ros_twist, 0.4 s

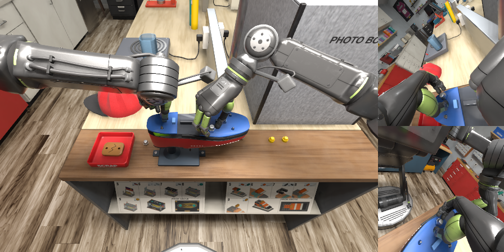R 414 -62 1005, -2 3 -100, -50 86 4, 24, tips 15 28 124, 24 67 125, 7 67 125, -10 40 66, -21 39 59. L 467 75 1006, 3 1 -100, -94 -34 -3, 24, tips 15 -28 124, 24 -66 126, 7 -67 125, -10 -40 66, -21 -39 60. Base. Head 0 50. Camera 100 0 1387, 64 0 -77, 0 -100 0

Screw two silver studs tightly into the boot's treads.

right_twist: {linear: {x: 0.003, y: -0.001, z: -0.001}, angular: {x: 0.00, y: 0.00, z: -0.03}}
right_gripper: {position: 0.014}
right_thumb: {thumb_x: 0.002, thumb_y: 0.013, thumb_z: 0.000}
right_index: {index_x: -0.001, index_y: -0.018, index_z: 0.000}
right_middle: {middle_x: 0.000, middle_y: -0.016, middle_z: 0.000}
right_ring: {ring_x: 0.000, ring_y: 0.000, ring_z: 0.000}
right_little: {little_x: 0.000, little_y: 0.000, little_z: 0.000}
left_twist: {linear: {x: 0.002, y: -0.001, z: 0.000}, angular: {x: 0.00, y: 0.00, z: -0.03}}
left_gripper: {position: 0.012}
left_thumb: {thumb_x: 0.002, thumb_y: -0.013, thumb_z: 0.000}
left_index: {index_x: 0.000, index_y: 0.024, index_z: -0.002}
left_middle: {middle_x: 0.000, middle_y: 0.016, middle_z: 0.000}
left_ring: {ring_x: 0.000, ring_y: 0.000, ring_z: 0.000}
left_little: {little_x: 0.000, little_y: 0.000, little_z: 0.000}
cmd_vel: {linear: {x: 0.000, y: 0.000}, angular: {z: 0.000}}
head: {pan: 0.00, tilt: 0.00}
